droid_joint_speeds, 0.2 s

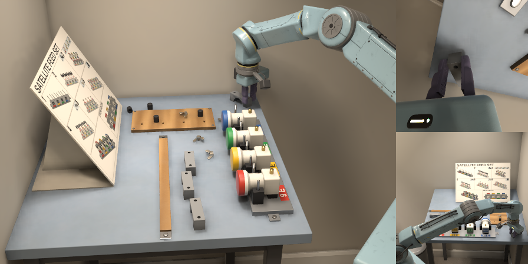R joints 29 68 23 50 -46 78 -20, 709 -246 30, 0 0 -100, 20 98 0, 23. Torso joints 512. Base. Camera -3 929 692, 53 -69 -49, -80 -61 -1

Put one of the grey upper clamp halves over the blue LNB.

[0.00, -0.11, -0.01, 0.02, 0.01, 0.11, -0.05, 0.81, 0.000, 0.000, 0.000, 0.00]
